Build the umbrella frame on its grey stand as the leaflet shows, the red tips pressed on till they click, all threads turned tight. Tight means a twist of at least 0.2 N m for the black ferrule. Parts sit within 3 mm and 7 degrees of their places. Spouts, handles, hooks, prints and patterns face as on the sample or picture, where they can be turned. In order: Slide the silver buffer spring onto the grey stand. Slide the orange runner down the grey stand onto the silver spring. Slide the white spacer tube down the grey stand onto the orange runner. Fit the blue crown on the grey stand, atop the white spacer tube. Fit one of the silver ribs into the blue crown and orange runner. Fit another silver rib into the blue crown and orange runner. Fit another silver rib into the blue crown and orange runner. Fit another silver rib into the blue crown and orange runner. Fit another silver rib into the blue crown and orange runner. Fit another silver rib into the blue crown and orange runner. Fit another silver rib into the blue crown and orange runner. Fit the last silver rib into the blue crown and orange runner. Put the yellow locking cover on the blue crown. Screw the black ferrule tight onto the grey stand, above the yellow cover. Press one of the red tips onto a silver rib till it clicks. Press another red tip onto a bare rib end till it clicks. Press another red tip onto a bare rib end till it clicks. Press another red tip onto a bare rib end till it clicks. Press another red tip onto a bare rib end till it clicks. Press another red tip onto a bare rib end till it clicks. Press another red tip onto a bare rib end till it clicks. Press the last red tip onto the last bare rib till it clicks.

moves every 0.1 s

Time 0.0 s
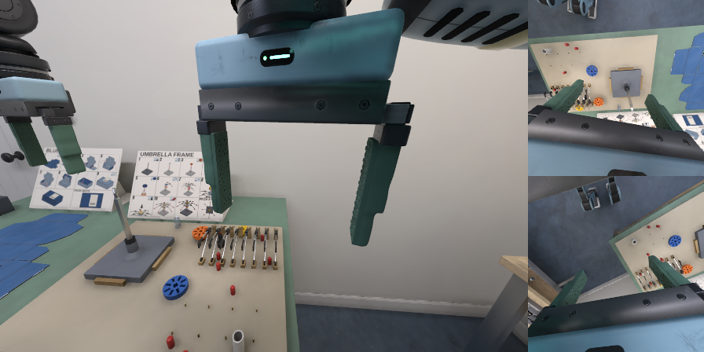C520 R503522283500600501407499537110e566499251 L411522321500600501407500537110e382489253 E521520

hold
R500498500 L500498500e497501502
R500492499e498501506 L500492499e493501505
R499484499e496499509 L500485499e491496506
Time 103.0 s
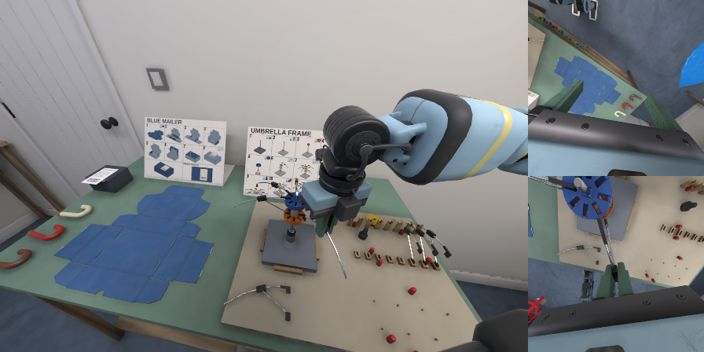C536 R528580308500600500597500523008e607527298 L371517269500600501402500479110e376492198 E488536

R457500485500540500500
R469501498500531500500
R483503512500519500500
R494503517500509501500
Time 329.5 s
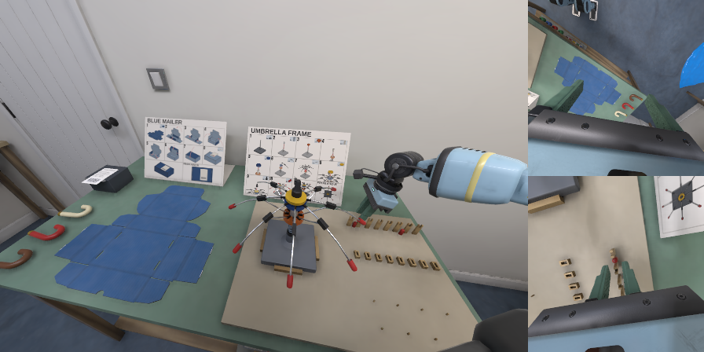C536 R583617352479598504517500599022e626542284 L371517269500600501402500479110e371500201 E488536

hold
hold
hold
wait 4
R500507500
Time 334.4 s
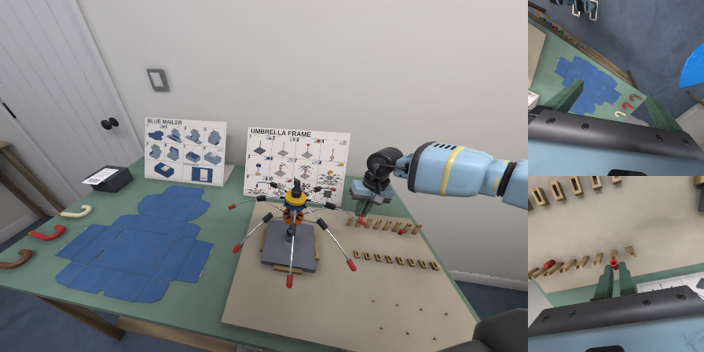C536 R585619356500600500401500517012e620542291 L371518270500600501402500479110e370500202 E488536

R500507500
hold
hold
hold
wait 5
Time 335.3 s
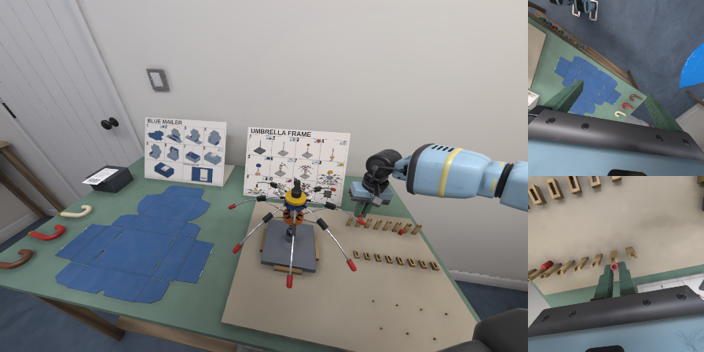C536 R586621356500600500401500517012e619543291 L371518270500600501402500479110e370500201 E488536

R500488501500500500494
R498476503500500500494
R489472509502500500494
R477475515505500499500e488487509
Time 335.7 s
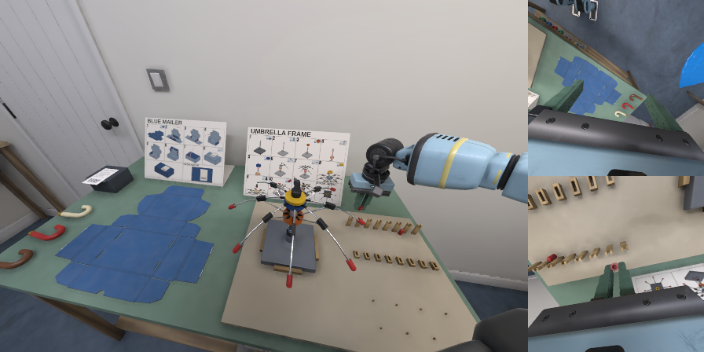C536 R582612359500600502401500517011e619541291 L371518270500600501402500479110e370500202 E488536

R465476520507500499500e480484515
R457476523508500499500e475485517
R453478524509500498500e471490519
R452480525510500498500e468490519
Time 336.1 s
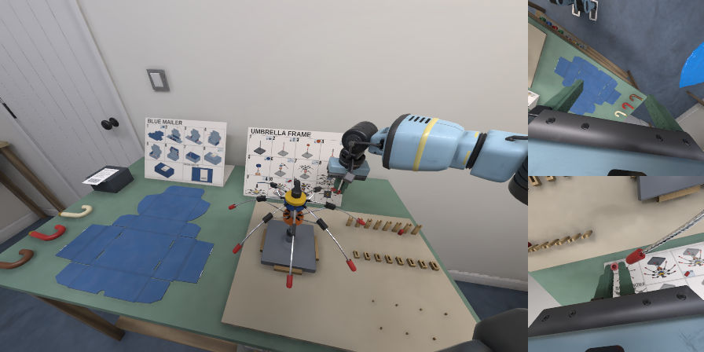C536 R563602369503599515401500517011e608534299 L371518270500600501402500479110e370500202 E488536

R452486526509500499500
R450488527509500499500
R449494526509500498500
R450497525509500499500
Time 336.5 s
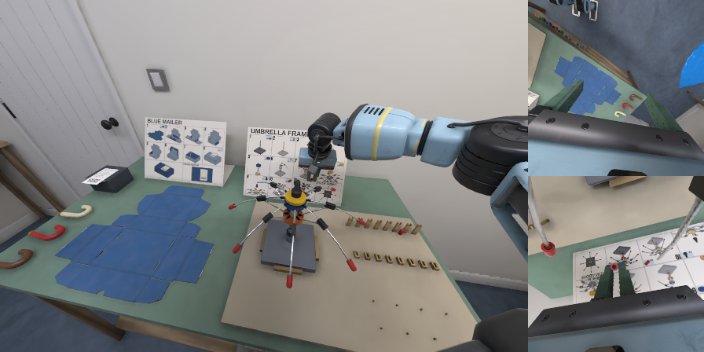C536 R544597379505596526401501517011e590532307 L371518270500600501402500479110e370500202 E488536

R458500521508500499500
R468501515506500499500
R480501503504500500500
R491501494
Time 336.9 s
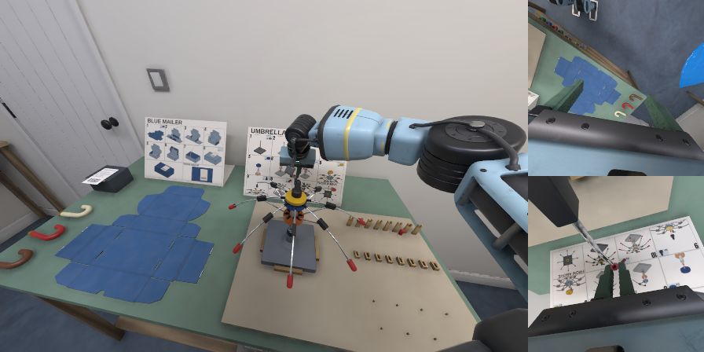C536 R529597385506593535401500517011e578533311 L371518270500600501402500479110e371500201 E488536

R498500494
R500500498
hold
hold
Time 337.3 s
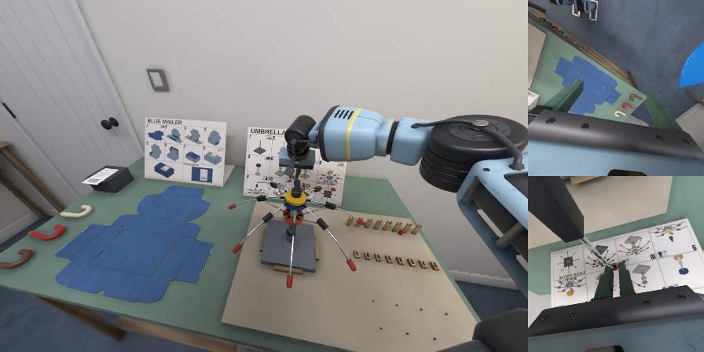C536 R529597384506593535401500517011e578533311 L371518270500600501402500479110e370500201 E488536

hold
hold
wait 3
R500499499503500499500
R500497497506500499500
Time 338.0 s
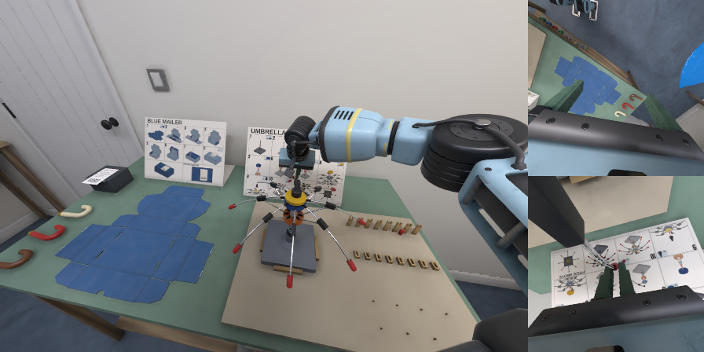C536 R528597384507592538401500517011e579533310 L371518270500600501402500479110e370500201 E488536

R500497497506500499500
R501497497505500499500
hold
hold
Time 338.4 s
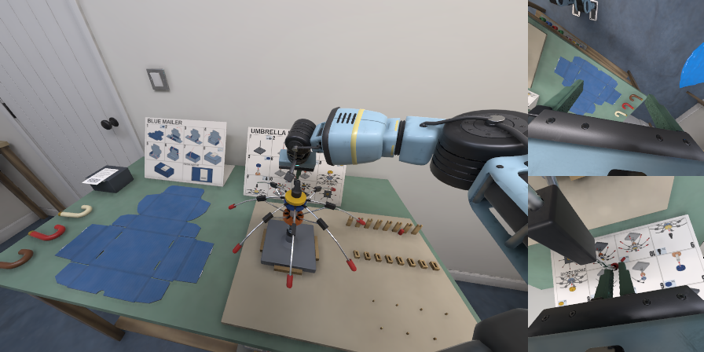C536 R529596383508590544401500517011e581531310 L371518270500600501402500479110e370500202 E488536

hold
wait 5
R499498499499500500500
R499496497498500501500
R499495496
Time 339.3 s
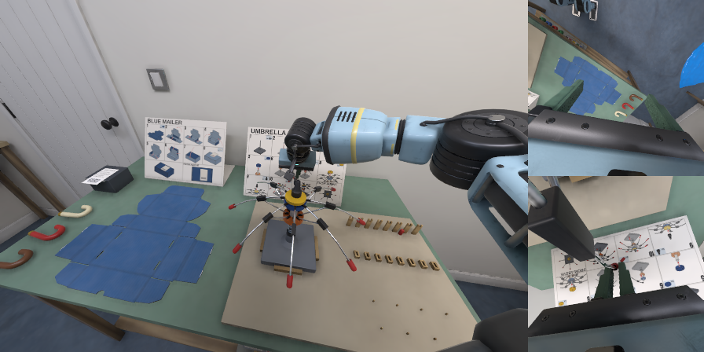C536 R528595382507590542401500517011e581531310 L371518270500600501402500479110e370500201 E488536

R500496496499500500500
R500496495
R501496494e502492498
R500497495e500494499
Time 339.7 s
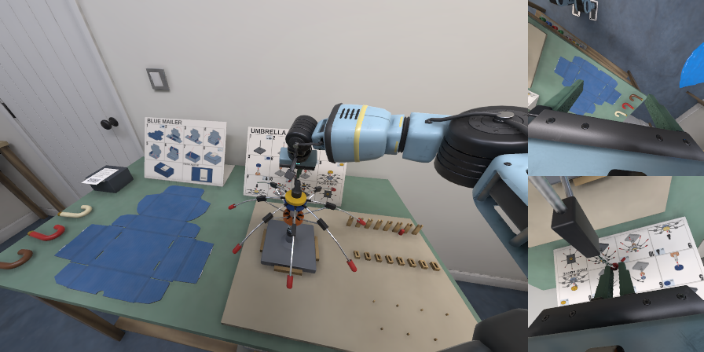C536 R528594381507591542401500517011e582529309 L371518269500600501402500479110e370500201 E488536

hold
hold
hold
hold
R499498495
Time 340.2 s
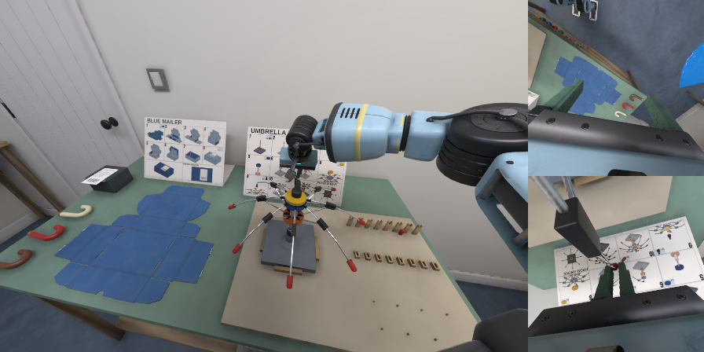C536 R529594381507591542401500517011e582528308 L371518269500600501402500479110e370500201 E488536

R499497495
R498497495
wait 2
R497497494
hold
R498497493
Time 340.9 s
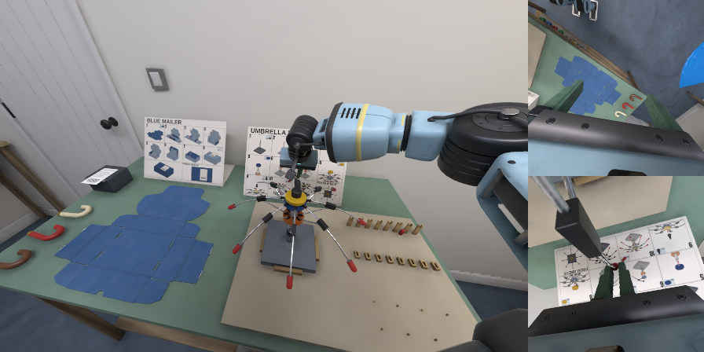C536 R529594380507590542401500517011e582528308 L371518269500600501402500479110e370500201 E488536

hold
hold
R497497494
hold
hold
R497496493
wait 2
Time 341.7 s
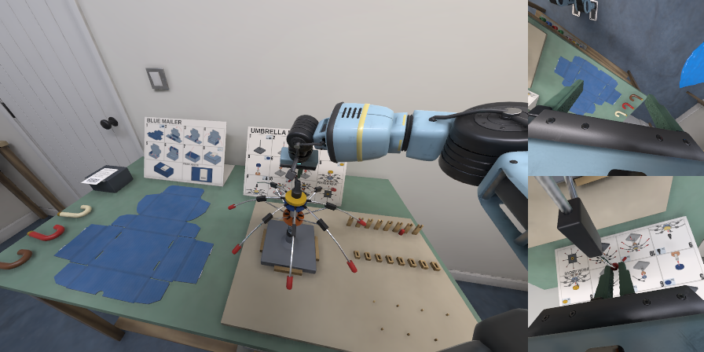C536 R529593380507590542402500517011e583528308 L371518269500600501402500479110e370500201 E488536

hold
hold
R496497493495499501500
R496498493492499501500
R496498493491499501500
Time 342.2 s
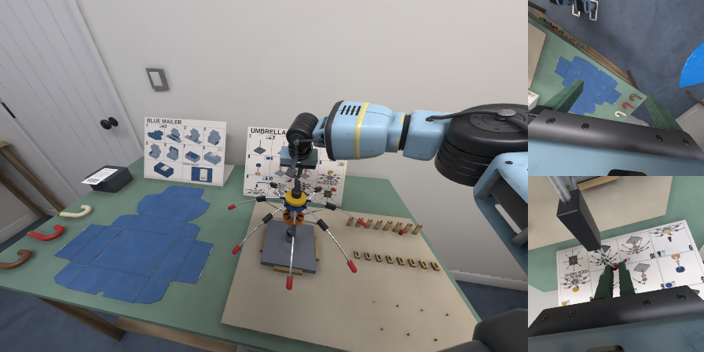C536 R529594380507593537401500517011e582529308 L371518269500600501402500479110e370500201 E488536

R496497493493499502500
hold
R497497493498500500500
R497497494503500499500
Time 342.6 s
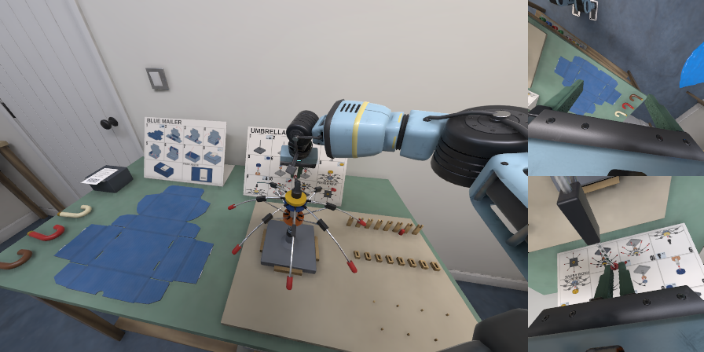C536 R529594380506594534401500517011e581529309 L371518269500600501402500479110e370500201 E488536

R497496494509500499500
R498496494509500499500
R499496496507500499500
hold
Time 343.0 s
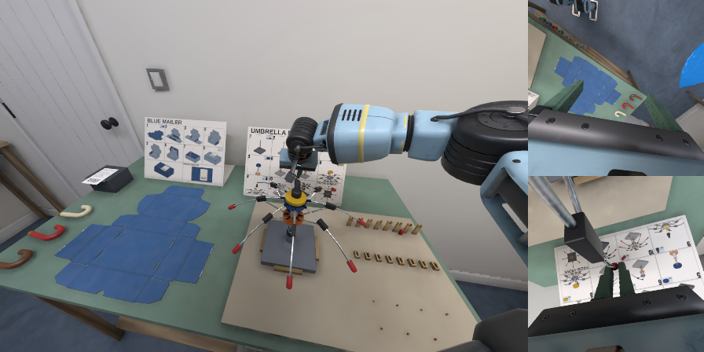C536 R529593380508589546401500517011e583528308 L371518269500600501402500479110e370500201 E488536

R498498496
hold
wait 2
R498497495498499500500
hold
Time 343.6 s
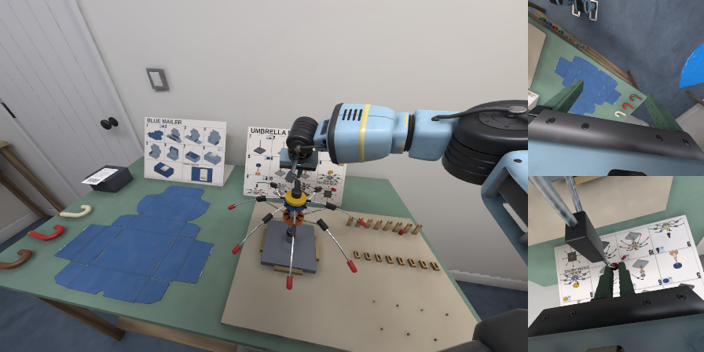C536 R529593379508589545401500517011e583527308 L371518269500600501402500479110e370500201 E488536

R497498495
hold
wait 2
R498499496498500501500
R498501498497500501500
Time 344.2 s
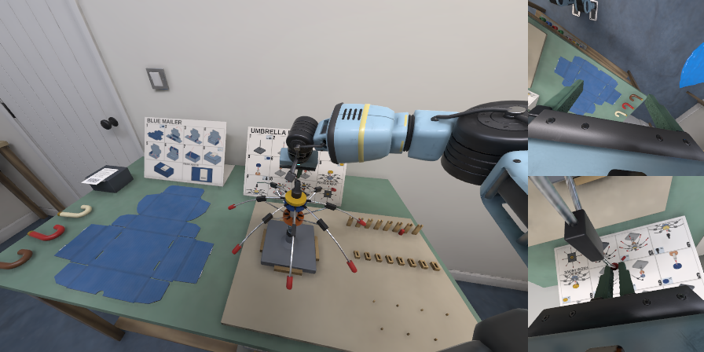C536 R529593380507589544401500517011e583528308 L371518269500600501402500479110e370500201 E488536

R499503499496500501500
R499503500
R500502501
R500501501
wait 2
